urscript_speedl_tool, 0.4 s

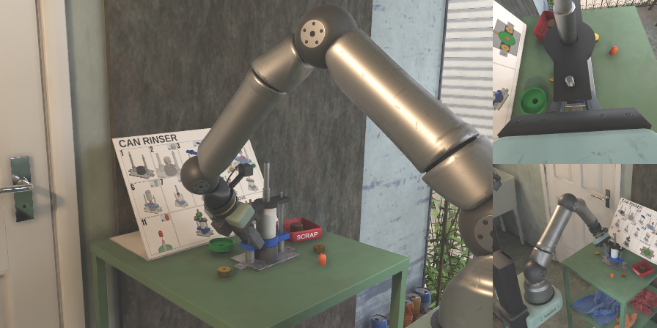R 15 395 1065, 47 76 44, 69 0 -73, 32. Camera 450, 0 20 98, 100 -1 0

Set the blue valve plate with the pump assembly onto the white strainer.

speedl(in_tool([-0.003, 0.000, 0.004, 0.00, -0.01, 0.00]), a=5)
rq_move(158)
